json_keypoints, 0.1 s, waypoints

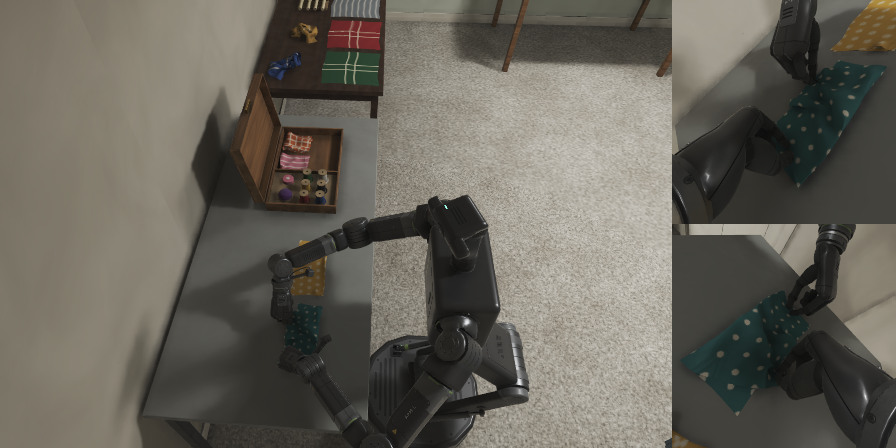R 535 -15 813, 0 -1 -100, -12 99 -1, 0, tips 15 40 122, 17 53 123, 7 45 63, -10 43 56, -22 42 51. L 484 138 814, -9 -15 -98, -87 50 0, 0, tips 16 -37 123, 16 -57 125, 7 -44 73, -9 -41 64, -22 -40 58. Base. Camera 286 742 2336, 6 -62 -78, -100 -7 -2
{"right": {"points": [534.5, -14.6, 933.2, 536.1, -25.2, 813.2, 533.7, -5.4, 813.1], "thumb": [15.0, 40.1, 122.3], "index": [16.6, 53.5, 123.2], "middle": [6.8, 44.7, 63.2], "ring": [-10.1, 42.9, 55.7], "little": [-21.8, 42.2, 50.7]}, "left": {"points": [494.7, 156.1, 932.6, 475.4, 143.0, 814.4, 492.7, 133.0, 814.4], "thumb": [15.7, -37.3, 123.2], "index": [16.1, -56.7, 124.6], "middle": [6.5, -43.7, 73.1], "ring": [-9.5, -40.6, 64.4], "little": [-21.6, -39.8, 58.2]}, "base": [0.0, 0.0, 0.000]}

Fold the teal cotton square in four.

{"right": {"points": [533.7, -15.5, 932.9, 535.0, -26.4, 813.0, 532.7, -6.5, 812.8], "thumb": [18.3, 62.1, 112.2], "index": [20.7, 33.9, 113.6], "middle": [6.7, 43.6, 64.3], "ring": [-10.2, 43.1, 55.6], "little": [-21.4, 42.2, 50.6]}, "left": {"points": [494.4, 155.8, 930.7, 474.4, 143.3, 812.6, 492.6, 132.6, 812.5], "thumb": [14.7, -34.4, 124.0], "index": [15.4, -59.2, 125.3], "middle": [6.5, -43.7, 72.3], "ring": [-9.5, -40.6, 63.8], "little": [-21.4, -39.8, 58.2]}, "base": [0.0, -0.6, 0.000]}
